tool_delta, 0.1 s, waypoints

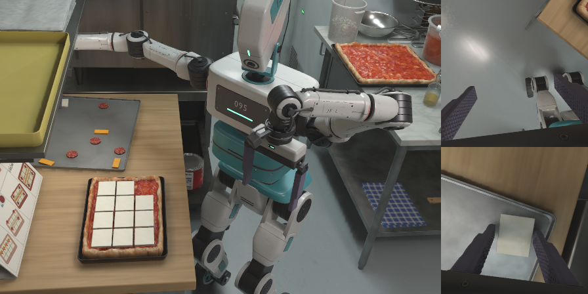R -586 1092 1756, -14 99 -2, -20 -1 98, 63. L 176 810 933, 0 100 0, -78 0 63, 128. Base. Camera 1114, 4 59 81, 100 -7 0

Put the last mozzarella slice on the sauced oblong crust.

R500500502501500500500 L500500500 B500500500
